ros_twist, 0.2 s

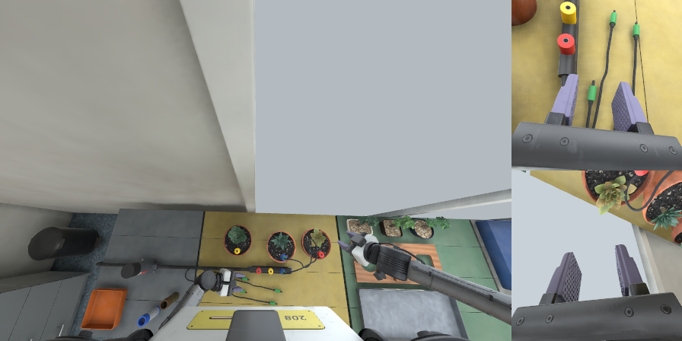R 203 -357 301, 32 27 -91, -64 77 0, 44. L 21 75 86, -12 -79 -60, -99 15 0, 44. Base. Head 0 69. Camera 216 0 1022, 36 0 -93, 0 -100 0

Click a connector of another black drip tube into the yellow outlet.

right_twist: {linear: {x: 0.000, y: 0.000, z: 0.000}, angular: {x: 0.00, y: 0.00, z: 0.00}}
right_gripper: {position: 0.044}
left_twist: {linear: {x: -0.001, y: 0.000, z: -0.008}, angular: {x: -0.05, y: 0.02, z: -0.02}}
left_gripper: {position: 0.044}
cmd_vel: {linear: {x: 0.000, y: 0.000}, angular: {z: 0.00}}
head: {pan: 0.00, tilt: 0.00}
